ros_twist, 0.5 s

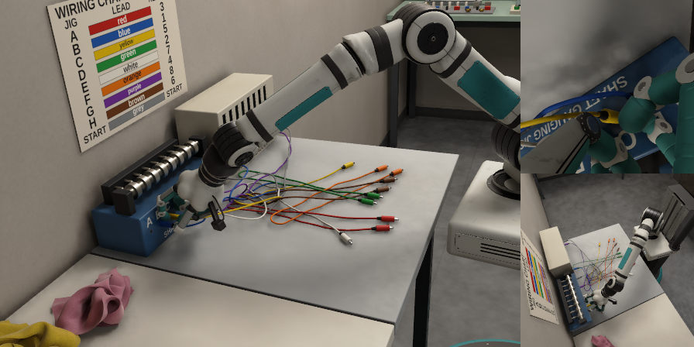R 686 420 50, 63 7 -77, 77 8 63, 44, tips 0 28 100, 26 -8 108, 21 20 142, -26 20 143, -26 -9 108. Camera -70 1227 666, 50 -75 -43, -85 -52 -8

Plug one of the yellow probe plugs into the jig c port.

twist: {linear: {x: -0.021, y: -0.002, z: 0.057}, angular: {x: 0.00, y: 0.00, z: 0.00}}
gripper: {position: 0.037}
thumb: {thumb_x: 0.000, thumb_y: 0.000, thumb_z: 0.000}
index: {index_x: 0.000, index_y: 0.000, index_z: 0.000}
middle: {middle_x: -0.015, middle_y: -0.025, middle_z: -0.009}
ring: {ring_x: -0.005, ring_y: -0.008, ring_z: -0.007}
little: {little_x: 0.000, little_y: 0.000, little_z: 0.000}
